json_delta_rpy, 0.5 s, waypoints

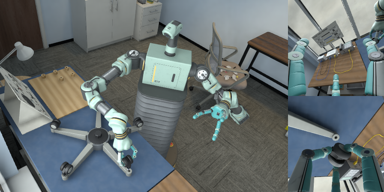R 605 -123 127, 19 26 -95, 61 73 32, 39, tips 0 -20 145, 28 15 146, -28 16 146. L 477 250 366, 88 -47 -8, -47 -88 -4, 142, tips 0 82 147, 71 -41 147, -71 -41 147. Base. Camera 1278 -48 1172, -75 -4 -66, -16 98 12

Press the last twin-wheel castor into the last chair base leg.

{"right": {"position": {"x": 0.6, "y": 10.1, "z": -17.1}, "rotation": {"roll": 0.3, "pitch": -1.0, "yaw": 2.4}, "grip": 0.17, "thumb": {"thumb_x": 0.0, "thumb_y": 21.8, "thumb_z": -11.2}, "index": {"index_x": -35.0, "index_y": -16.3, "index_z": -20.0}, "middle": {"middle_x": 35.7, "middle_y": -16.5, "middle_z": -20.0}}, "left": {"position": {"x": -0.2, "y": -0.3, "z": 0.2}, "rotation": {"roll": 0.1, "pitch": 0.0, "yaw": 0.0}, "middle": {"middle_x": -0.1, "middle_y": 0.0, "middle_z": 0.0}}}
